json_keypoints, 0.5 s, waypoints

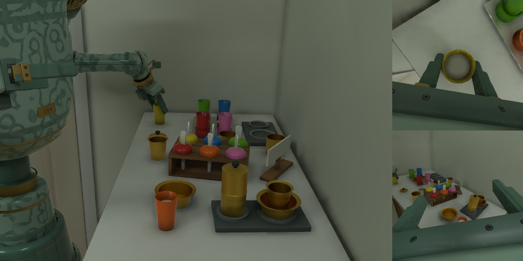R 351 -190 1169, 43 90 -7, 86 -38 35, 110. L 163 536 884, 19 47 -86, 92 -40 -1, 47. Base. Camera 825 -706 1326, -36 86 -35, 92 39 2
{"right": {"points": [299.9, -298.0, 1177.0, 295.8, -165.1, 1146.0, 407.1, -214.8, 1191.3]}, "left": {"points": [140.4, 479.5, 986.9, 194.0, 522.9, 883.2, 132.6, 549.5, 884.1]}, "base": [0.0, 0.0, 0.000]}

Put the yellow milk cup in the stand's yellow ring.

{"right": {"points": [300.1, -297.8, 1177.0, 296.1, -164.9, 1146.0, 407.3, -214.6, 1191.3]}, "left": {"points": [191.8, 492.7, 1024.5, 246.1, 534.2, 920.8, 188.4, 562.3, 921.7]}, "base": [-0.1, 0.0, 0.000]}
